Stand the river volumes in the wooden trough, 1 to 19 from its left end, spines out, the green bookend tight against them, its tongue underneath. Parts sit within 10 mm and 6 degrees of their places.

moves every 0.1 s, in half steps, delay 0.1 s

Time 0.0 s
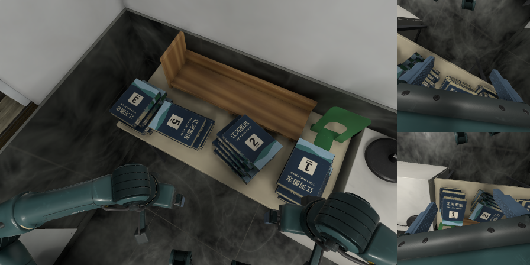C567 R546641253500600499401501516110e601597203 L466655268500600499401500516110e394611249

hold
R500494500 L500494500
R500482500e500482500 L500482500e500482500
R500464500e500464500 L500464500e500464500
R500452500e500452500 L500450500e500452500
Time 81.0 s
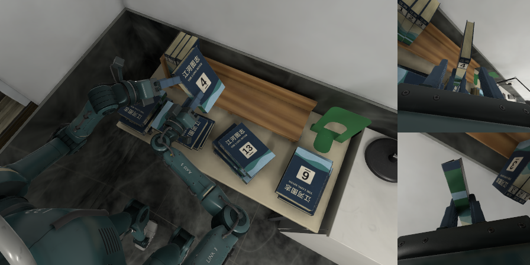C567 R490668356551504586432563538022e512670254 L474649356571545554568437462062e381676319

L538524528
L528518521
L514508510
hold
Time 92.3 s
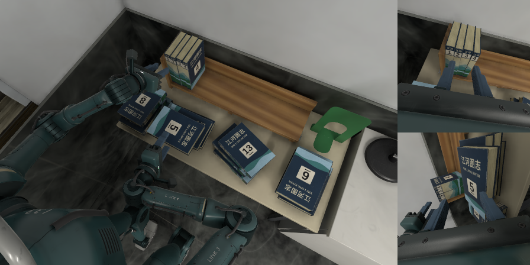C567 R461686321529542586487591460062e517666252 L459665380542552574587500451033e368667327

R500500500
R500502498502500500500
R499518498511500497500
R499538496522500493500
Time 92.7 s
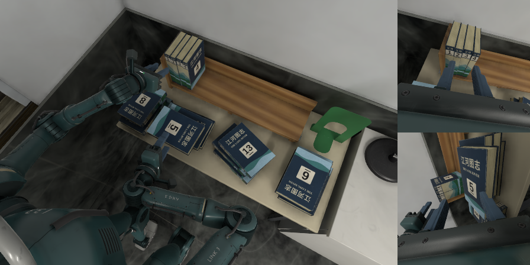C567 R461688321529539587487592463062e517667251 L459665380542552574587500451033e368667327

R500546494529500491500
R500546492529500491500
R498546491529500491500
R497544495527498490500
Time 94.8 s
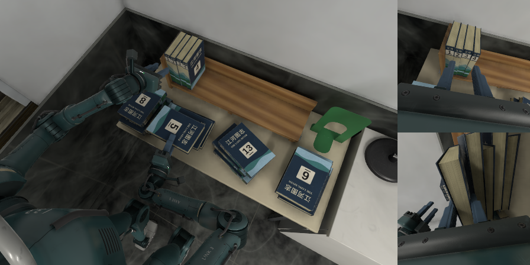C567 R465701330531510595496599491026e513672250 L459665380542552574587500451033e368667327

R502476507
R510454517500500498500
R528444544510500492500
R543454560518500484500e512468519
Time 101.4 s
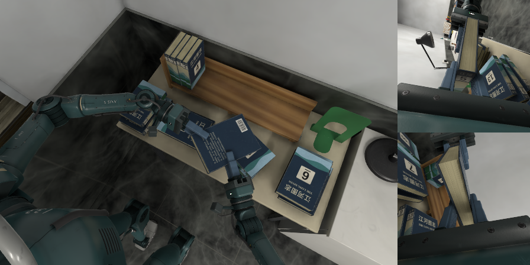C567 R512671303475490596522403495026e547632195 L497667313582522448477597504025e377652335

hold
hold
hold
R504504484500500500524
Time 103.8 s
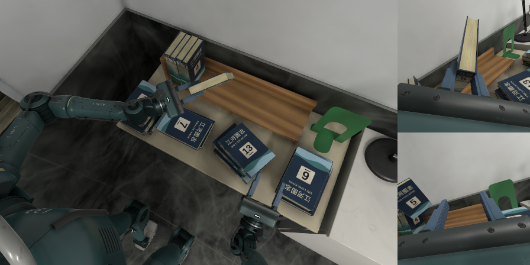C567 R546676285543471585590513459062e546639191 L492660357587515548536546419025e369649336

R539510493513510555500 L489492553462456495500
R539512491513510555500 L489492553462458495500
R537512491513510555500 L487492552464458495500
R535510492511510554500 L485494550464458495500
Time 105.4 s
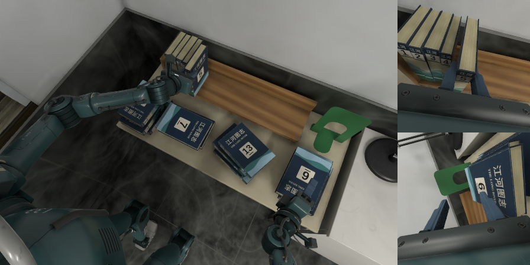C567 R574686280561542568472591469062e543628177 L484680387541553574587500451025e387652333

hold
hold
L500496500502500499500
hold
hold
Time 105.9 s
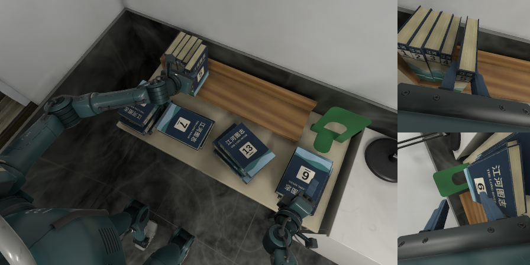C567 R574686280561542567471591469062e543628177 L484680387541553574587500451025e387652333

R499502498
hold
R500500498
hold
R503500503 L498500500
R511512515 L493508502
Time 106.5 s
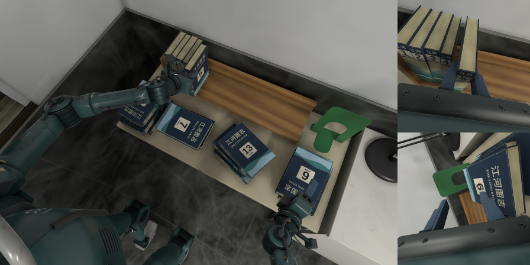C567 R574686280561542567471591469062e543628177 L484680387541553574587500451025e387652333

R519526530500498500500 L486518505502500500500
R526534537500496498500e515514545 L483524508503500503500
R524534535 L486524507
R515532522 L491518504500498498500
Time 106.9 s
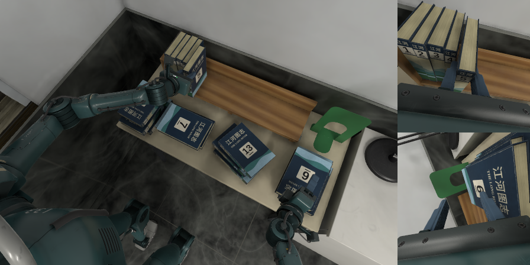C567 R578692286560542568473591468062e545631185 L481684388541553574587502450025e384654333

R505532505 L493512502499498498500
R500520498 L498506501
hold
L498506500500498500500
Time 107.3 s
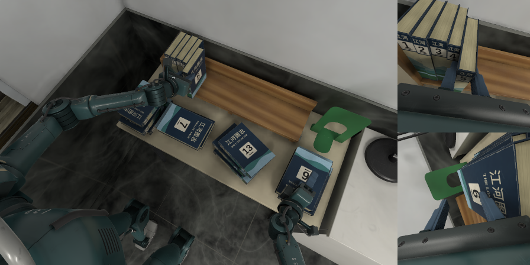C567 R579696288560541569473591469061e546633187 L481686388542553574587500450025e384655333

hold
hold
L500506502498498501512
hold
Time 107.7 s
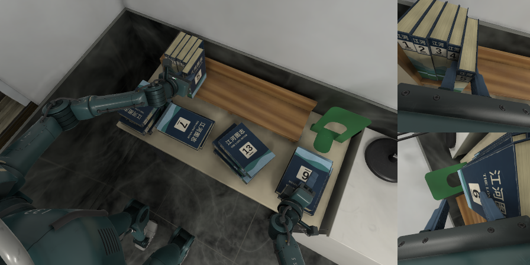C567 R579696288560541569473591469061e546633187 L481686388542553574587500450025e384655333

hold
hold
R499508498 L498500493
R491508485 L481498460
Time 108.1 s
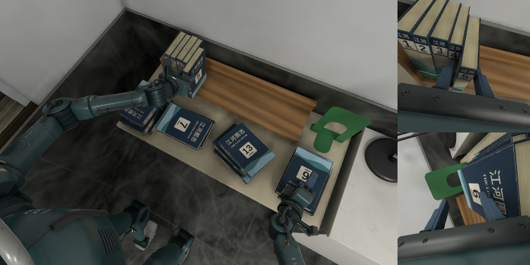C567 R579696288560541569473591469061e546633187 L480686388541554574587500451037e384655333

R485510471 L469496428
R477510461 L490502432
R479506462 L524510463
R486490474 L544512513
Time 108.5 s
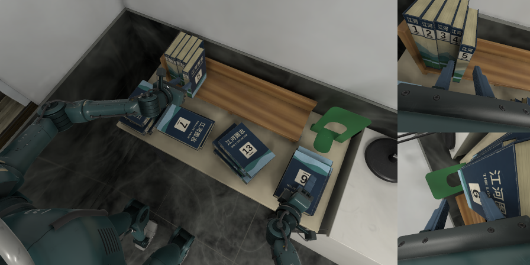C567 R576696284560540569474591469061e545632184 L476686377541553574587500451037e379657332

R488474483 L542506554
R464472472 L529500557
R432486452 L517500539
R413496437 L510498519
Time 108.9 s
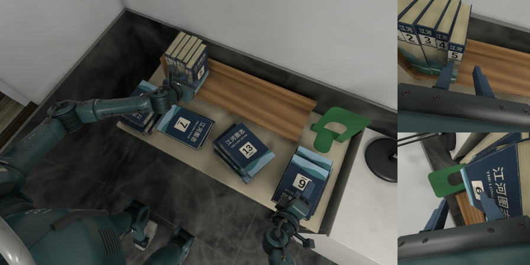C567 R570692277560542568473591468062e542628175 L485688385541554574587500451037e389655332

R416496440500498500500
R448498462
R481500487
hold
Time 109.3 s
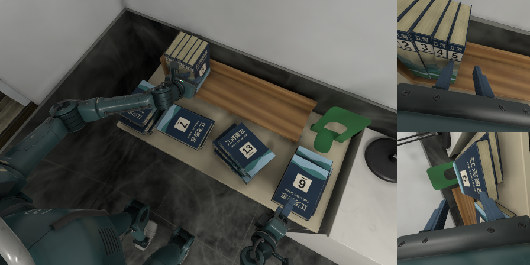C567 R556691267559542569473591468062e539625169 L486687386541554574587500451037e389655332

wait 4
R502500500 L500500500
hold
hold
hold
R499518498508502492500 L485484469
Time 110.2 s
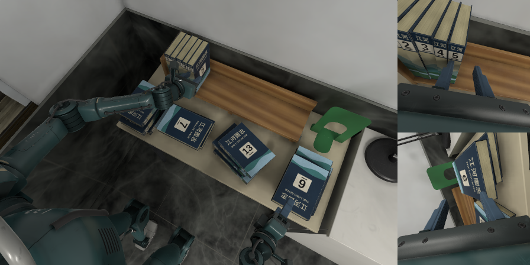C567 R557691267559542569473591468062e539625170 L486687386541554574587500451037e389655332

R495538497518502484500 L471466437
R491548496523500481500 L463458418
R491546494524500479500 L466462423
R491546494522500479500e514552557 L477476451
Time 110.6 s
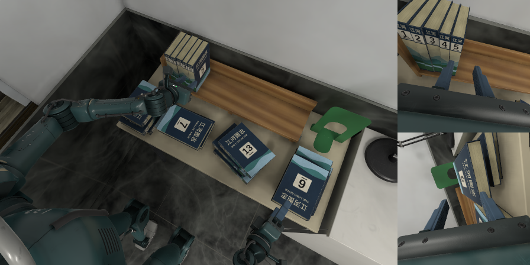C567 R556697267563529572481596478062e542631175 L481682376542553574587500451037e383655333

R492544498521500483500e511552561
R509526515513500489500
R525514531
R537502540
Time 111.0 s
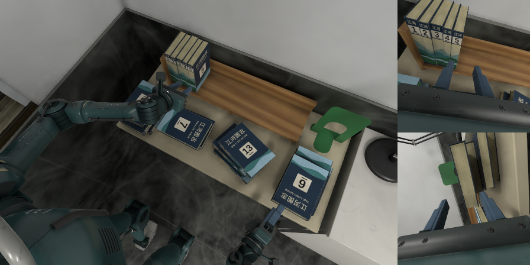C567 R556705268565511575493599492062e544641187 L478679370541554574587500451037e380656333

R535502542500500500500
R524500527
hold
hold
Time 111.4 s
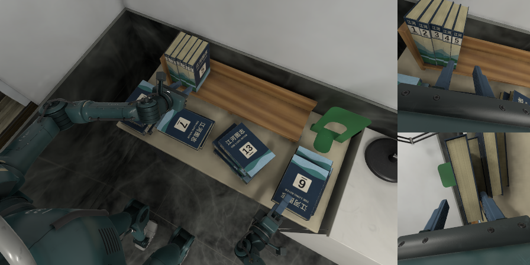C567 R562706275565510575493599492062e545642190 L478679370541554574587500451037e380656333

R500500498500500500460
R500500500500500500460
R500500500500500500460
R500498500500500500460
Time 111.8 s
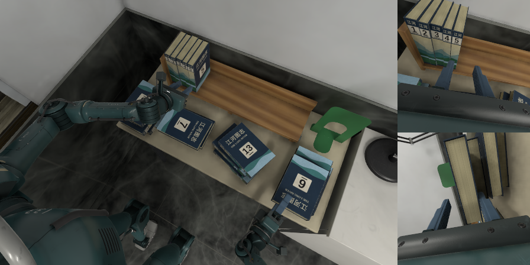C567 R562706274565511575493599492044e545642190 L478679370541554574587500451037e380656333

R500498500500500500460
hold
hold
hold
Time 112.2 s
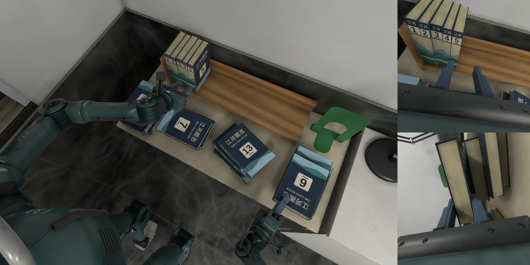C567 R562706274565510575494600492029e545642190 L478679370541554574587500451037e380656333

hold
R500502500
hold
hold
R504478507
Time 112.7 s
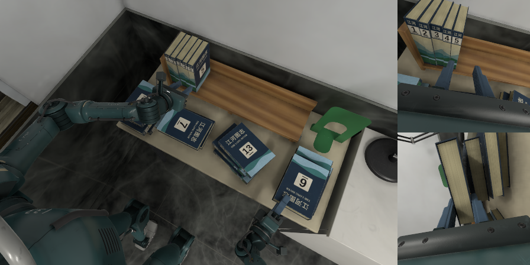C567 R562706274565509575494600493029e545642190 L478679370541554574587500451037e380656333

R510454519
R525442550509500498500
R531442574519502490500
R510438581520504501500
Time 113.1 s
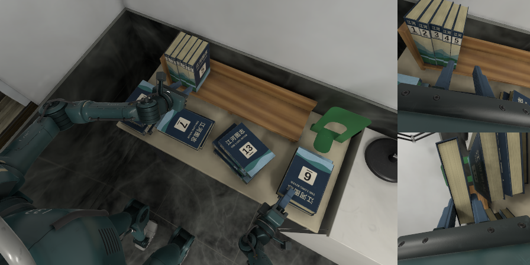C567 R566697283566507575494600496029e545640191 L478679370541554574587500451037e380656333

R480430571516506518500e508490533
R457420563515506529500
R447418561516506533500
R444420560516506535500
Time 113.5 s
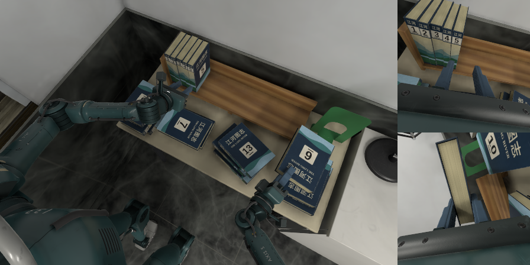C567 R561684296568512573477597505029e547638196 L478679370541554574587500451037e380656333

R439422561515506537500 L501500494505500497524
R436426564517506539500 L509498471521500489500
R435432568516508541500e502490573 L518498445540498481500
R433440570518508544500e497488584 L525498426551498476500
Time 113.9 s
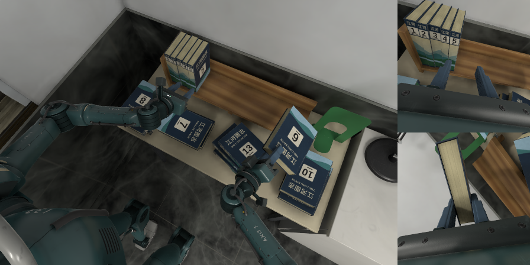C567 R548669308566526570450585515029e548636205 L479679366544544578587500451052e380657332

R428444573518508544500 L526496422554498474500
R426452574519508546500 L524494421554500474500
R423454577519508548500 L524494421554500474500
R420458579518508550500e473498592 L524494420556498475500
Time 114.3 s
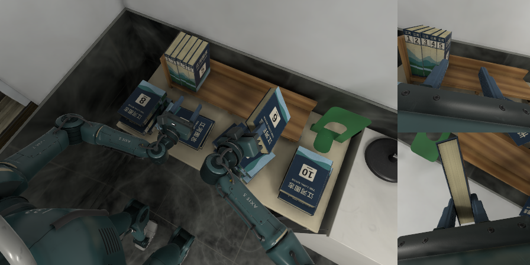C567 R531658326557544569422556529029e545634228 L485677349547498588588503453061e388669323

R422458579518508550500e467496589 L523492419554498474500
R420458581520510551500e461498587 L523492419554500474500
R420460579518510550500e457502582 L522488429550500475500
R418458578518510550500e451502578 L527476466537500483500
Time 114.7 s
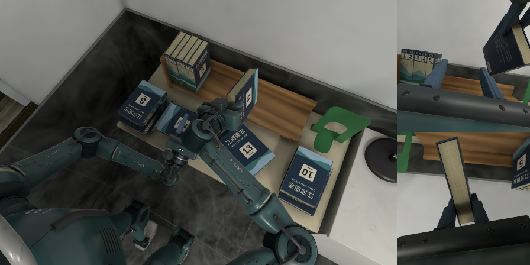C567 R517651340546554571411525539029e540634242 L489676334543462582589504455061e397674316

R424458574517508548500e451498570 L530466503525498490500
R449472547513506530500 L521474516514498495500
R481488518
L502498499500502500500
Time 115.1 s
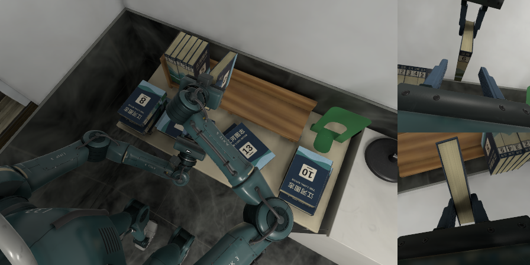C567 R504645353534560573411496545029e530634256 L494671334539446575590504457061e405673312

hold
hold
L509486523498500500500
L520470542496502499500
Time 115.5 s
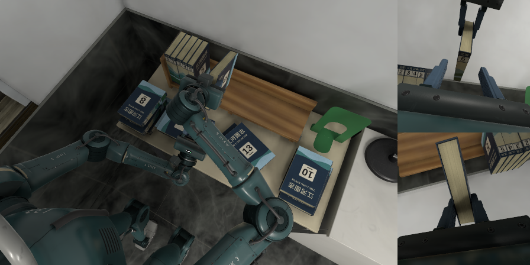C567 R504645353534559573410496544029e530634256 L495670335539447575590504456061e406672313

L524462551
L521468547
L522468543
L520472536
